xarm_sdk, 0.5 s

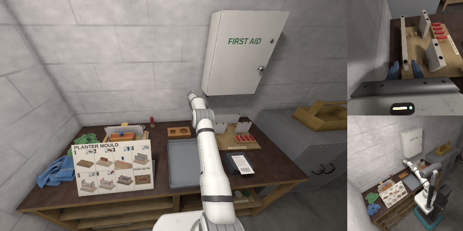R 797 -228 154, -2 -73 -68, -100 3 0, 35. Base. Head -5 36. Camera 11 142 704, 81 -7 -59, -9 -100 0
arm.set_servo_cartesian([796.7, -228.2, 153.5, 179.8, -47.1, -91.4])
arm.set_gripper_position(268)
base.move(0.0, 0.0, 0.0)
head.move(-4.9, 35.9)

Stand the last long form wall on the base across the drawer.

arm.set_servo_cartesian([795.6, -246.7, 110.7, 179.8, -47.1, -91.4])
